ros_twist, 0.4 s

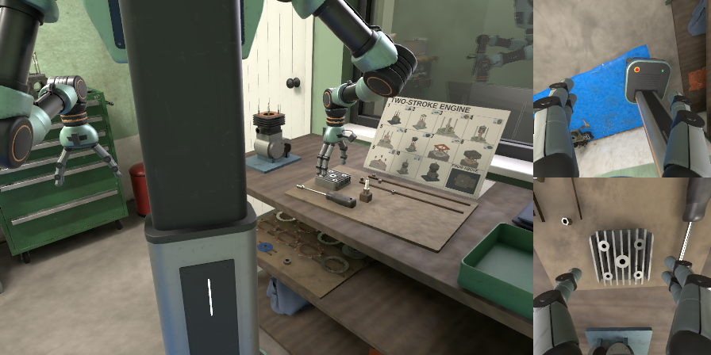R 342 -507 76, 0 0 -100, -51 86 0, 115, tips 0 -67 145, 12 66 147, -12 65 147. L 278 258 165, -1 -1 -100, 0 -100 1, 126, tips 0 75 145, 12 -74 147, -12 -74 147. Base. Camera -727 12 540, 89 -23 -40, -26 -97 -2

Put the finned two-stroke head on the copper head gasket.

right_twist: {linear: {x: -0.002, y: 0.001, z: 0.000}, angular: {x: 0.00, y: 0.00, z: 0.00}}
right_gripper: {position: 0.116}
right_thumb: {thumb_x: 0.000, thumb_y: 0.000, thumb_z: 0.000}
right_index: {index_x: 0.000, index_y: 0.000, index_z: 0.000}
right_middle: {middle_x: 0.000, middle_y: 0.000, middle_z: 0.000}
left_twist: {linear: {x: 0.000, y: 0.000, z: 0.000}, angular: {x: 0.00, y: 0.00, z: 0.00}}
left_gripper: {position: 0.126}
left_thumb: {thumb_x: 0.000, thumb_y: 0.000, thumb_z: 0.000}
left_index: {index_x: 0.000, index_y: 0.000, index_z: 0.000}
left_middle: {middle_x: 0.000, middle_y: 0.000, middle_z: 0.000}
cmd_vel: {linear: {x: 0.000, y: 0.000}, angular: {z: 0.000}}
